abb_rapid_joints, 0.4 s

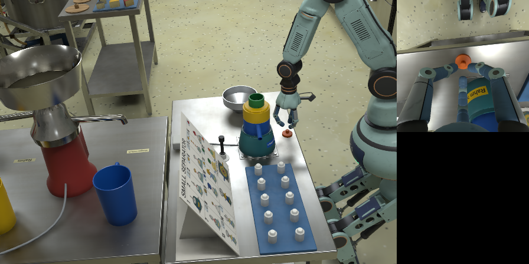R joints 24 16 137 14 18 -91, 268 -133 58, 0 0 -100, 59 81 0, 23, tips 0 -20 147, 17 10 146, -17 10 146. Torso joints 183. Base. Camera 575 1294 1063, 3 -82 -58, -100 3 -9
MoveAbsJ [23.9,15.9,137.2,14.4,17.8,-91.2], vmax, fine, tool0;
g_MoveTo 23.2;
Set_thumb [0.0,-19.7,146.8];
Set_index [17.0,9.6,146.5];
Set_middle [-16.9,9.9,146.4];
Set_torso [183.4];
Set_base [0.0,0.0,0.0];

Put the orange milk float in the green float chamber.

MoveAbsJ [23.5,20.0,137.0,18.0,14.0,-94.4], vmax, fine, tool0;
g_MoveTo 23.8;
Set_thumb [0.0,-20.0,146.9];
Set_index [17.3,9.7,146.7];
Set_middle [-16.9,10.2,146.8];
